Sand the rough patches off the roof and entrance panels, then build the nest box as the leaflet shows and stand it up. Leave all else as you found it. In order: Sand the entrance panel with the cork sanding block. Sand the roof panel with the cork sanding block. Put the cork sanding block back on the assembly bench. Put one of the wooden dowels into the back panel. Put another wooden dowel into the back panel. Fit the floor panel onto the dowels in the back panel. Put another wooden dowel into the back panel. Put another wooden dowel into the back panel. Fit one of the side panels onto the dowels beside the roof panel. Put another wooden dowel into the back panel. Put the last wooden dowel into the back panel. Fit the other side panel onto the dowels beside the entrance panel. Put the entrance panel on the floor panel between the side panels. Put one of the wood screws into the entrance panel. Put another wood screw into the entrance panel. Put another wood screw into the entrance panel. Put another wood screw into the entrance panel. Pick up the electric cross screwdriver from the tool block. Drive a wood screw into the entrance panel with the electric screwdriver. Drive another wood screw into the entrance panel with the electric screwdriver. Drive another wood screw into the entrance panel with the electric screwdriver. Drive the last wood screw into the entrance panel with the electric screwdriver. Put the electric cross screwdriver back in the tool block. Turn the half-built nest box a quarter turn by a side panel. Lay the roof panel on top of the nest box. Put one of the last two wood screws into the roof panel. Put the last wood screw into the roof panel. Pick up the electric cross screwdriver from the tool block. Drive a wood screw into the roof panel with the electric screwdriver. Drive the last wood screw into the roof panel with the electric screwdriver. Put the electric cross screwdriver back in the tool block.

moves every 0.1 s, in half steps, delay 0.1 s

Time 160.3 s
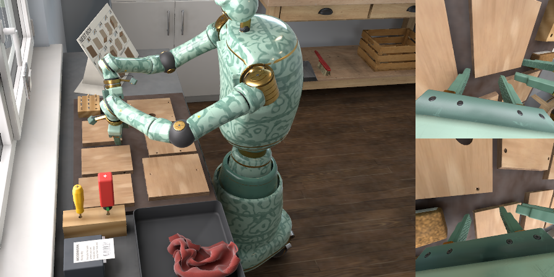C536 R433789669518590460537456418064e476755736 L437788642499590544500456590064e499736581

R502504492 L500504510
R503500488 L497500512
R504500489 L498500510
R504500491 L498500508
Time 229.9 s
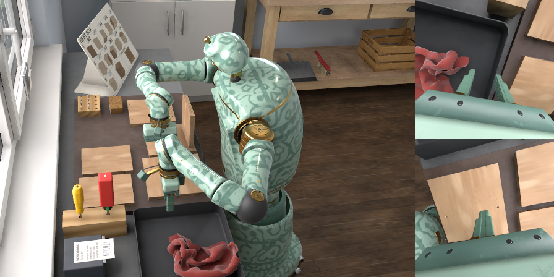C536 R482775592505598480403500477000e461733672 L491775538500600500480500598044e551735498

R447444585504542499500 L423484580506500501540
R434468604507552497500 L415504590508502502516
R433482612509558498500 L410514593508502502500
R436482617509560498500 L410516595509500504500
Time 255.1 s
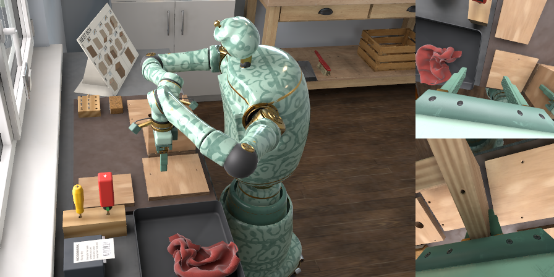C536 R486772623499600501523501403018e464734689 L485743551500600500481500598079e540702506

R506524501507500485500
hold
R505524503503500495500e504528499
R503524503502500500500e504526499
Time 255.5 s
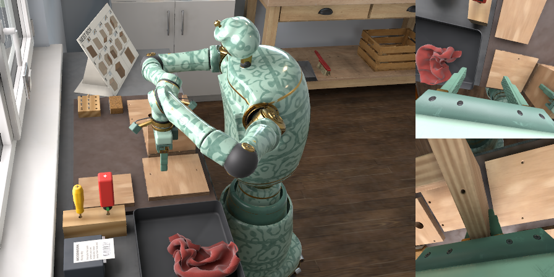C536 R486773623500600501523501403018e464735689 L485743551500600500481500598079e540702506

R502524502502500500500e504522499
Re502516498
hold
hold
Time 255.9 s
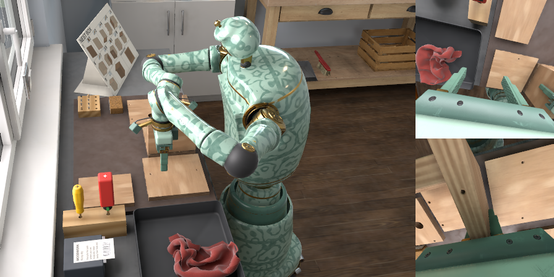C536 R486773623500600501523501403018e464735689 L485743551500600500481500598079e540702506

hold
R500524502501500506500
R498524500499500514500
R498524500499500514500
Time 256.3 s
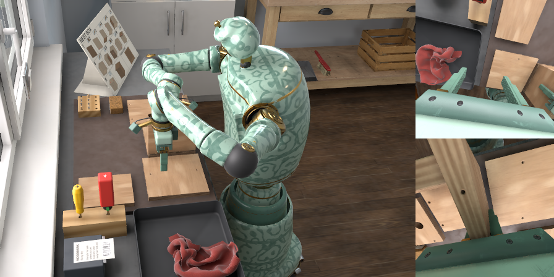C536 R487773623499600501523501403018e464735689 L485743551500600500481500598079e540702506

R498524502500500510500
R500524502502500498500
R503524503507500485500
R505522503506500483500
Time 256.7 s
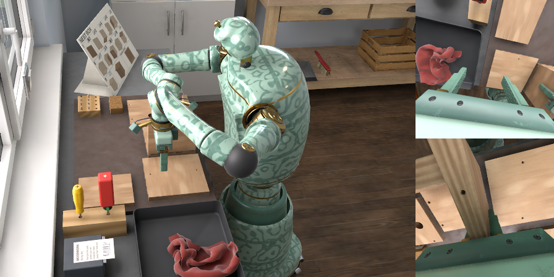C536 R486773623500600501523501403018e464735689 L485743551500600500481500598079e540702506

R505522503505500487500
R504522501506500493500 L498500500
R502522502502500500500
hold
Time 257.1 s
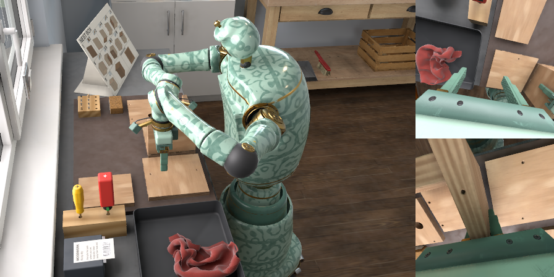C536 R487773623500600501523501403018e464735689 L485743552500600500481500598079e540702506

hold
hold
hold
R500524500500500508500
R498524502499500514500
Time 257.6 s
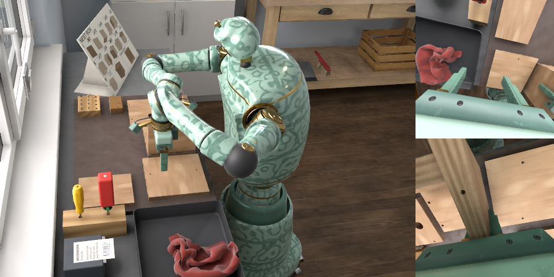C536 R487773623500600501523501403018e464735689 L485743551500600500481500598079e540702506

R498524502499500514500
R498524502499500512500
R502524502502500498500
R503524503507500485500
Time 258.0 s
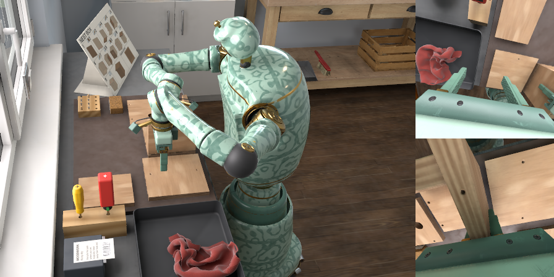C536 R487773623499600500523501403018e464735689 L485743551500600500481500598079e540702506

R505524503508500483500e504528499
R505522503505500487500e504528499
R503524503504500493500
R502524502502500500500
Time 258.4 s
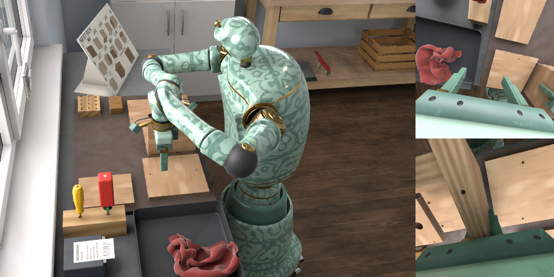C536 R486773623500600501523501403018e464736689 L485743551500600500481500598079e540702506

hold
hold
hold
R500524502500500508500
R498524502499500514500
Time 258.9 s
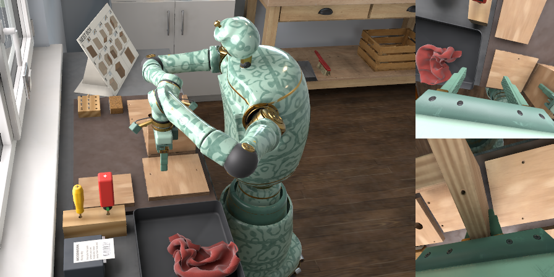C536 R487773623500600501523501403018e464736689 L485743551500600500481500598079e540702506

hold
hold
R500524502502500498500
R503524503505500485500
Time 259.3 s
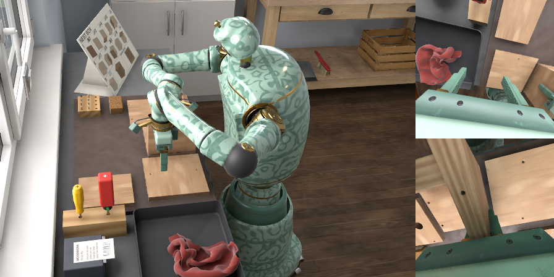C536 R487773623499600501523501403018e464735689 L485743551500600500481500598079e540702506

R505524503508500483500
R505524503505500487500
R503524503504500493500
R502524502502500500500
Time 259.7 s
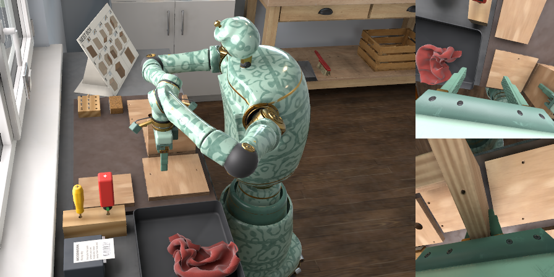C536 R487773623500600501523501403018e464735689 L485743552500600500481500598079e540702506

hold
hold
R502524502502500500500
hold
hold
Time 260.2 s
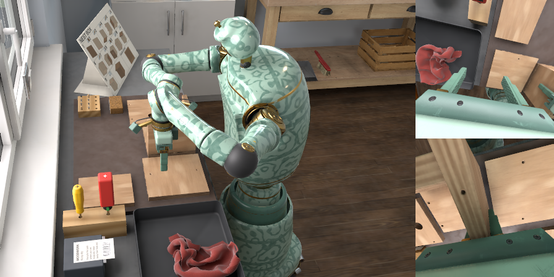C536 R487773623500600501523501403018e464735689 L485743551500600500481500598079e540702506

R500524502500500508500
R498526502499500514500
R496524501499500514500
R496524501500500510500
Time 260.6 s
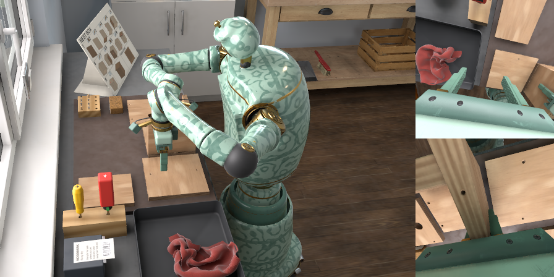C536 R487774623499600501523501403018e464735689 L485743551500600500481500598079e540702506

R500524502502500498500
R503524503507500485500
R503524503506500483500
hold
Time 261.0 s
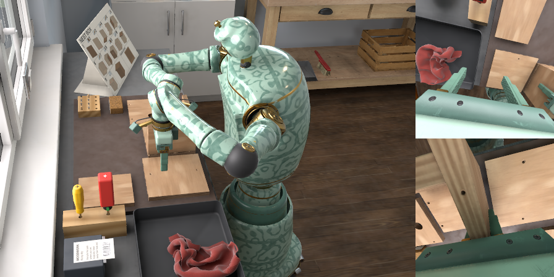C536 R487774623501600501523501403018e464735689 L485743551500600500481500598079e540702506

R503522503505500495500e505524497
R502522502502500500500e505522497
R502522502502500502500
hold
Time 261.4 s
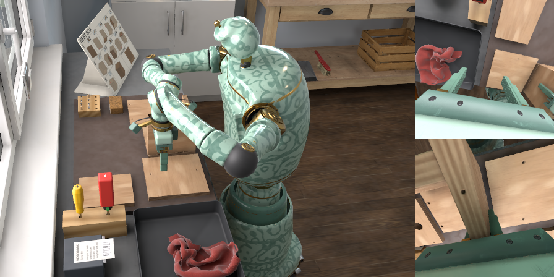C536 R487774623500600501523501403018e464736689 L485743551500600500481500598079e540702506

hold
R500524502500500508500
R498524502499500514500
R496524501499500514500
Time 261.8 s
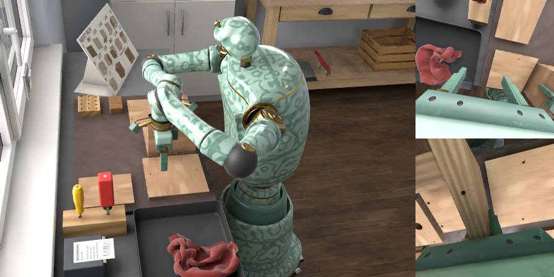C536 R487774623500600501523501403018e464736689 L485743551500600500481500598079e540702506

R498524502499500512500
R500524502502500498500
R503524503507500487500
R505524503505500485500
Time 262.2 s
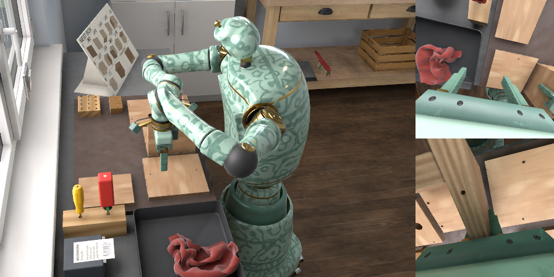C536 R487774623500600501523501403018e464736689 L485743552500600500481500598079e540702506

hold
R503524503506500493500
R502524502502500498500
R502524502502500500500
hold
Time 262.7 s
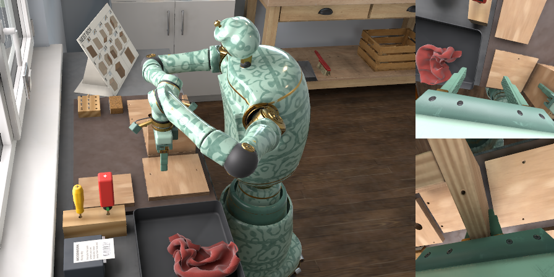C536 R487774623500600501523501403018e464736689 L485743552500600500481500598079e540702506

hold
hold
R500524502500500508500
R498524502499500514500
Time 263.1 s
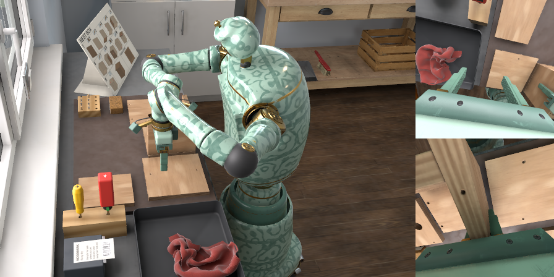C536 R487774623500600501523501403018e464735689 L485743551500600500481500598079e540702506

R498524502499500514500
R498524502500500510500
R500524502504500499500
R503524503507500485500
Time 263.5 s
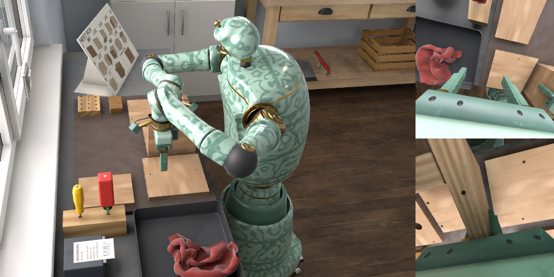C536 R487774623499600501523501403018e464735689 L485743551500600500481500598079e540702506

R503524503506500483500
hold
R503524503504500493500e505526497
R502524502502500498500
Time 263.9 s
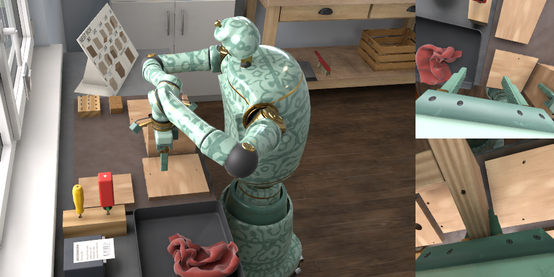C536 R487774623500600501523501403018e464736689 L485743551500600500481500598079e540702506

R502524502502500500500
hold
hold
R500524502500500508500
R498524502499500514500
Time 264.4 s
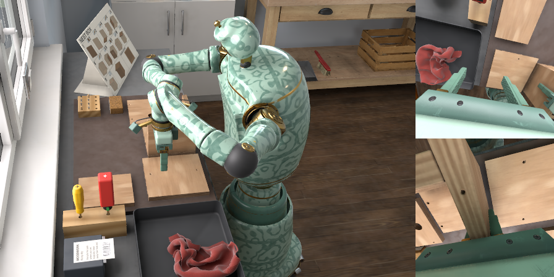C536 R487774623500600501523501403018e464736689 L485743551500600500481500598079e540702506

hold
R498524502499500512500
R502524502502500498500
R503524503507500487500
